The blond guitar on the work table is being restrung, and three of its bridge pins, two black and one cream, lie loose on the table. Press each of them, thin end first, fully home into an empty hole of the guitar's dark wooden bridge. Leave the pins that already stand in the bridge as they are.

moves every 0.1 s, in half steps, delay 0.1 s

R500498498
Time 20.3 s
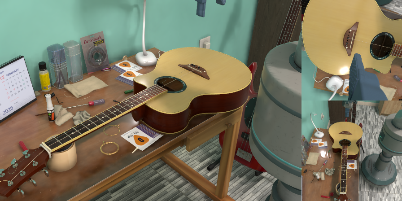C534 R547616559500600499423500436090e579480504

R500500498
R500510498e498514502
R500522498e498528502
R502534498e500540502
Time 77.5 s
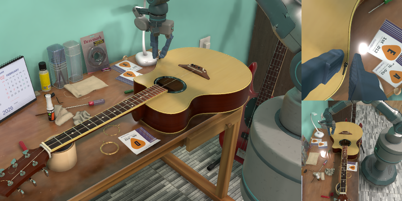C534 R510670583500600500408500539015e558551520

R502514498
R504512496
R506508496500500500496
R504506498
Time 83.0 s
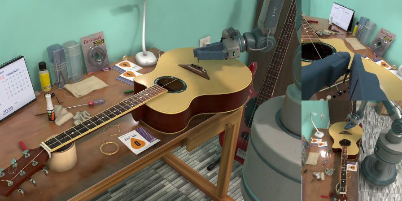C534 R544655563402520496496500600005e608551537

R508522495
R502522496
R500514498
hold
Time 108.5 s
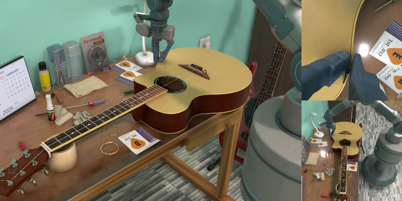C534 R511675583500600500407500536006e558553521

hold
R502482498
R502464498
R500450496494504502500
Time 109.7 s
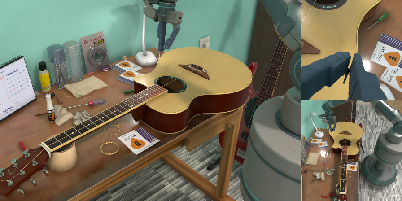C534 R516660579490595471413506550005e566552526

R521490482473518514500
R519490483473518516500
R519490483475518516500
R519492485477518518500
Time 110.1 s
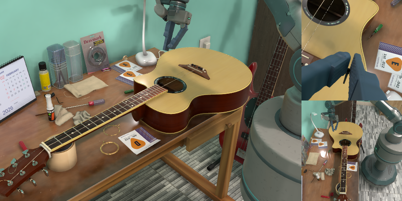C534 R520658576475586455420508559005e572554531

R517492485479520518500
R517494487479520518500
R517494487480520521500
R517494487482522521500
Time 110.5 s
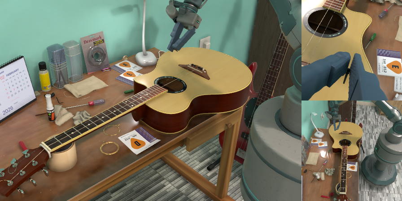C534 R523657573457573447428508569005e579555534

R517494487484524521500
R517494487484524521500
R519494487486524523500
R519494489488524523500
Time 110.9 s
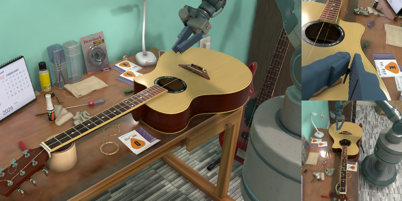C534 R527656571437558448440506580005e587554536

R517494489490526521500
R517496489491526519500
R519494489493526519500
R521494492495528520500
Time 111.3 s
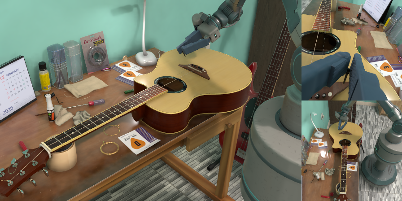C534 R530656569422545457453504588005e594553537

R523494492497530520500
R523494490497528518500
R523494490497528518500
R525496490499530516500
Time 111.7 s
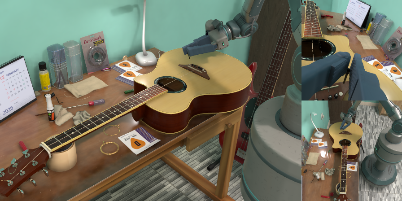C534 R535655568408530475475502597005e600552537

R527498488501530514500
R527502490501526512500
R521508492501520510500
R513518493500510506500
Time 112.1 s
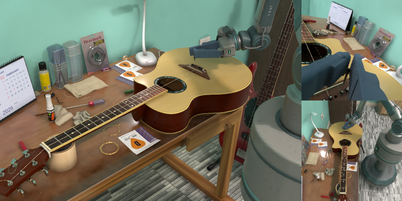C534 R540655566402521494494500600005e606552538

R506522494500504502500
R502520496
R500514496
hold
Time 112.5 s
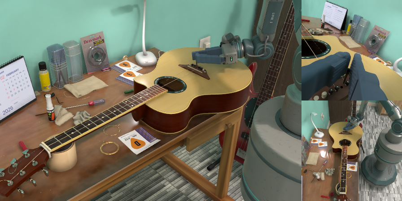C534 R543659565402517501501500600005e607556540

R500500498
hold
hold
R502498498
R504498496
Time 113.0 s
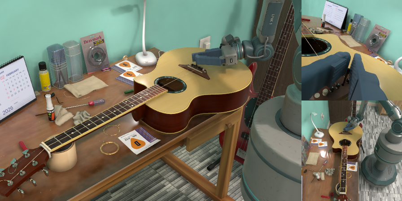C534 R543660565402517501501500600005e607557541

R504500496
hold
hold
hold
R496502500
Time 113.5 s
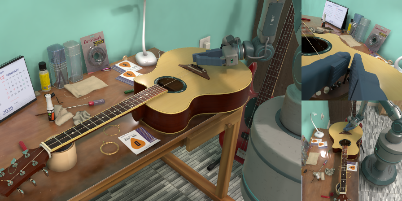C534 R544661565402517501501500600005e608557541

R494506500
R496506498
R498504498
R502502498
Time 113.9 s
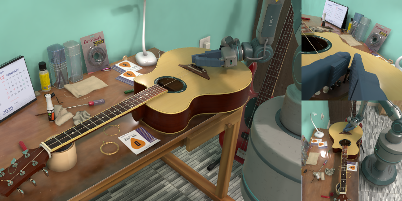C534 R543662565402517501501500600005e607558542

R504502498
R504502498
R504504498
hold
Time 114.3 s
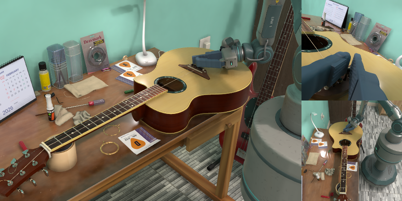C534 R543663565402517501501500600005e608559542

hold
hold
R500498498500500500510
hold
hold
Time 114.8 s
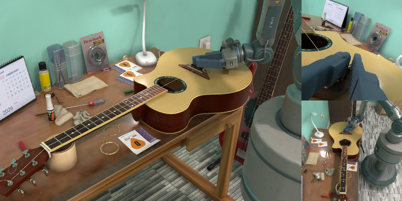C534 R544664565401517501501500600005e608560542

hold
hold
hold
hold
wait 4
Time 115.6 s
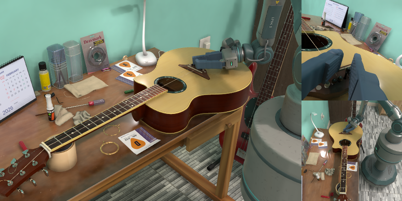C534 R544664565401517501501500600016e608560542

hold
R500486496501500490500
R502478494501500482500
R505478488501500480500
R507492482499500484500
R505508486501500490500
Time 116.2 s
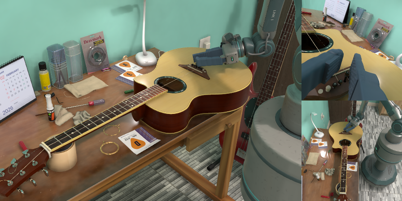C534 R544661564404527501501500600016e607552538

R502520494
R502522498
R502518498
R500518496
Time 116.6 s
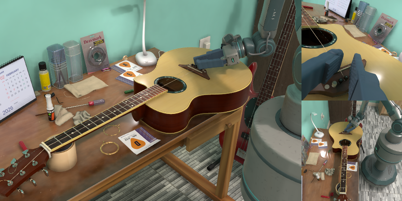C534 R545663563405530501501499600016e607551538

R498516498
R498514498
hold
hold
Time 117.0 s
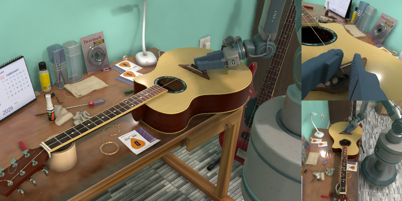C534 R545665563404529501501499600016e608553539

R498494498498500496500
R498474498499500492540
R506444496499500486540
R518424495500500476540
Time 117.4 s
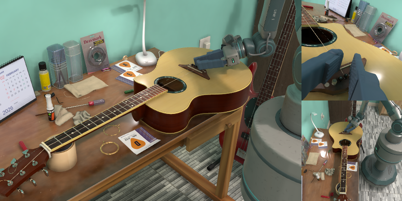C534 R545664563405531501501500600016e607550537

R532418496500500468540
R540420497501500464528
R542428499501500466500
R540438499500500470500
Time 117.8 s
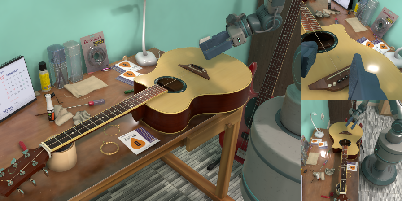C534 R550649563412548501501500600056e608529518

R532452498501500480500
R522464498501500488500
R512482499
R504492498
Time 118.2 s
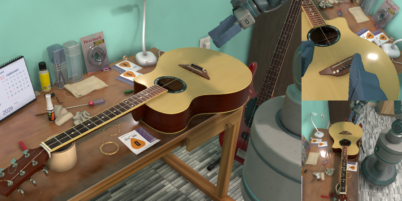C534 R558637562423564501501499600060e609519504

hold
hold
hold
hold
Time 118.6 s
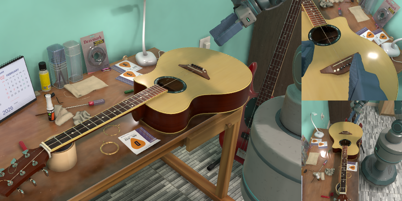C534 R559636563423564501501500600060e609519503

hold
hold
hold
hold
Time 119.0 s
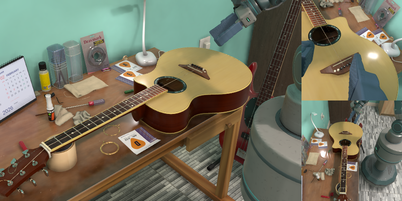C534 R559636563423564501501500600060e609519503

hold
hold
hold
hold
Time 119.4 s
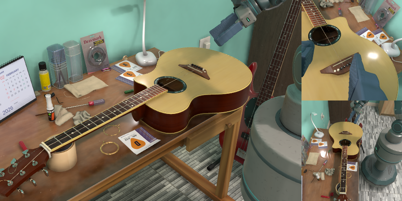C534 R559636563423564501501500600060e609519503

done
